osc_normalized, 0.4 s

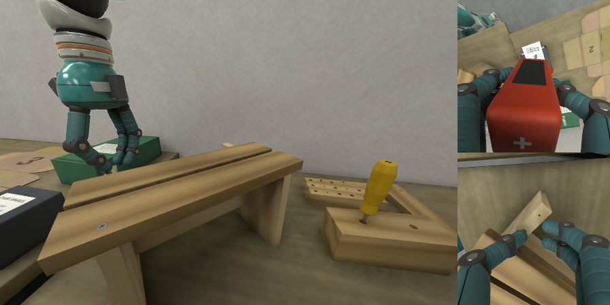R 450 196 952, -5 1 -100, 98 -20 -5, 17, tips 0 -16 144, 12 18 146, -12 17 147. L 365 446 1203, -4 -4 -100, 55 84 -5, 34, tips 0 24 143, 12 -28 147, -12 -28 146. Base. Head 0 22. Camera 199 -1 1069, 93 0 -37, 0 -100 0

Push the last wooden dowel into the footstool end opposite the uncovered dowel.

[0.022, -0.006, 0.080, 0.005, 0.000, -0.001, 0.56, 0.000, -0.012, 0.006, 0.000, 0.000, 0.000, 0.000, 0.000, 0.000, 0.000, 0.000, 0.000, 0.000, 0.000, 0.000, 0.68, 0.000, 0.000, 0.000, 0.000, 0.000, 0.000, 0.000, 0.000, 0.000, 0.000, 0.000, 0.000, 0.000, 0.000]
